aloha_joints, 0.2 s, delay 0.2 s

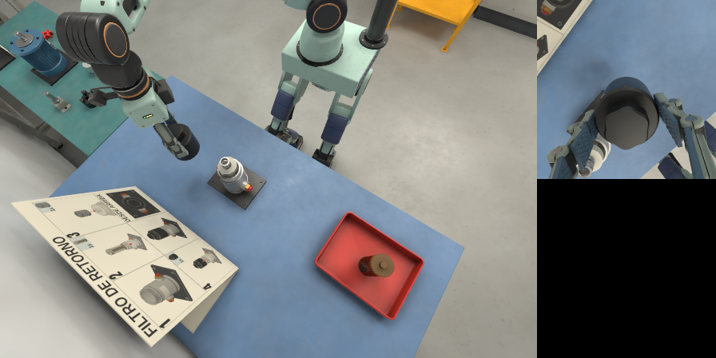R joints 61 57 88 82 -57 92 -120, 543 -145 191, 0 1 -100, -61 -79 -1, 74. Torso joints 289. Camera 673 250 721, -26 -24 -93, -52 85 -8
[1.062, 1.001, 1.538, 1.439, -0.997, 1.611, -2.103, 0.54, 0.289]

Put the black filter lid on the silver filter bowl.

[0.964, 0.937, 1.614, 1.466, -0.942, 1.662, -2.103, 0.47, 0.290]
